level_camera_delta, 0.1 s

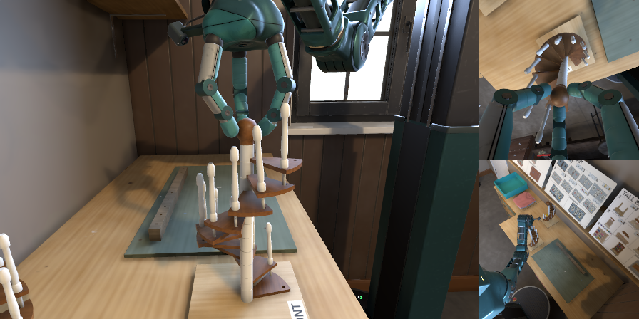R 8 55 343, 4 99 -12, 81 4 59, 26, tips 0 -21 152, 19 11 153, -19 11 153. Base. Camera 337, 0 28 96, 100 1 0

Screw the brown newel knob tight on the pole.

R500500500499501500482t500504499i496497499m504498499 B500500500
